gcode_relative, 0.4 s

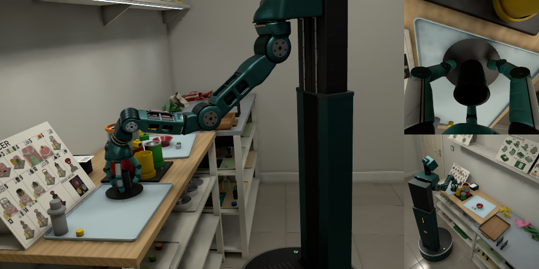R 666 11 819, 0 0 -100, -76 65 0, 68, tips 0 -43 152, 37 21 152, -36 21 153. Base. Camera 659 1332 1320, -21 -94 -26, -97 24 -9

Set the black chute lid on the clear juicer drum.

G91 G1 X0.0 Y0.0 Z0.0 A0.0 B0.0 C0.0 S51.8
M100 (thumb) 0.0 4.6 0.1
M100 (index) -3.2 -1.8 0.1
M100 (middle) 4.2 -2.4 0.0
